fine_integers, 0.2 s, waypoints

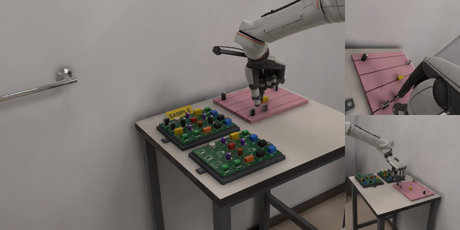R 671 -62 76, 1 -4 -100, 58 -81 4, 4, tips 21 48 177, 22 85 178, 9 62 105, -14 57 93, -30 56 84. Base. Camera -331 739 654, 81 -39 -44, -47 -88 -8
67078,-6155,7562,29518,9540,25,444,2131,4759,17692,2247,8494,17812,912,6173,10507,-1393,5717,9347,-3019,5554,8432,0,0,0

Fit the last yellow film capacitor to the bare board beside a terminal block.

68876,-8373,7675,28013,13451,385,430,2170,4807,17608,2230,8507,17814,918,6187,10477,-1403,5742,9322,-2984,5552,8422,-11,-4,0
